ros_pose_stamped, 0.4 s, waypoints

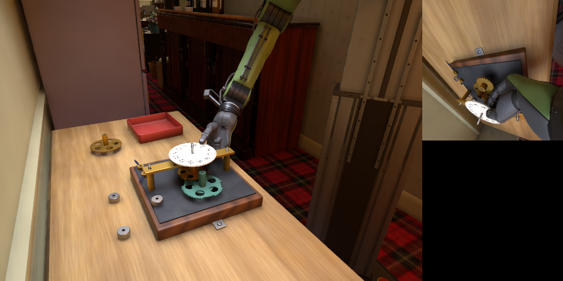R 321 -381 102, 98 8 16, 16 1 -99, 5, tips 15 37 124, 24 57 125, 6 57 125, -10 41 66. Base. Camera 874 -67 430, -79 -42 -44, -47 88 1
pose: {position: {x: 0.3210, y: -0.3812, z: 0.1017}, orientation: {x: -0.476, y: 0.441, z: -0.516, w: 0.559}}
gripper: {position: 0.0049}
thumb: {thumb_x: 0.0153, thumb_y: 0.0373, thumb_z: 0.1245}
index: {index_x: 0.0237, index_y: 0.0575, index_z: 0.1253}
middle: {middle_x: 0.0059, middle_y: 0.0569, middle_z: 0.1252}
ring: {ring_x: -0.0100, ring_y: 0.0406, ring_z: 0.0661}
base: {forward: 0.0000, left: 0.0000, turn_left: 0.000}

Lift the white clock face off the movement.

pose: {position: {x: 0.3209, y: -0.3812, z: 0.1017}, orientation: {x: -0.476, y: 0.441, z: -0.515, w: 0.560}}
gripper: {position: 0.0000}
thumb: {thumb_x: 0.0163, thumb_y: 0.0498, thumb_z: 0.1209}
index: {index_x: 0.0229, index_y: 0.0482, index_z: 0.1235}
middle: {middle_x: 0.0059, middle_y: 0.0494, middle_z: 0.1231}
ring: {ring_x: -0.0100, ring_y: 0.0406, ring_z: 0.0662}
